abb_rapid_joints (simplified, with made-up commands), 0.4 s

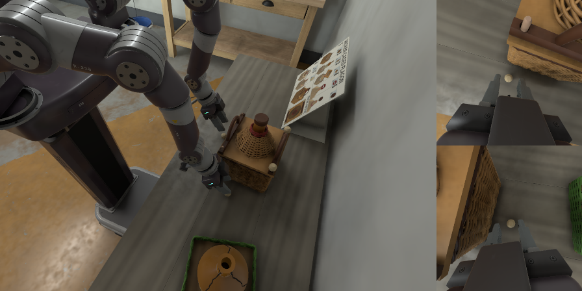R joints -21 69 21 81 1 -19 0, 522 -12 72, 44 16 -88, 35 -94 0, 38. L joints 7 50 49 94 0 -42 -1, 414 229 81, 48 5 -88, 10 -99 0, 38. Torso joints 885. Base. Camera 603 -359 766, -19 56 -80, 93 38 4
T_ROB_R: MoveAbsJ [-21.2,69.0,20.8,80.6,1.3,-18.7,-0.3], v10, fine, tool0;
T_ROB_R: g_MoveTo 38.3;
T_ROB_L: MoveAbsJ [6.5,50.4,48.8,93.8,-0.1,-41.7,-0.6], v10, fine, tool0;
T_ROB_L: g_MoveTo 38.5;
Set_torso [884.8];
Set_base [0.0,0.0,0.0];

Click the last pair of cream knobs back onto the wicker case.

T_ROB_R: MoveAbsJ [-21.2,71.0,20.8,78.8,1.2,-19.0,-0.3], v30, fine, tool0;
T_ROB_L: MoveAbsJ [6.5,54.2,48.8,90.4,0.0,-42.3,-0.6], v50, fine, tool0;
Set_base [-0.1,-0.1,0.0];
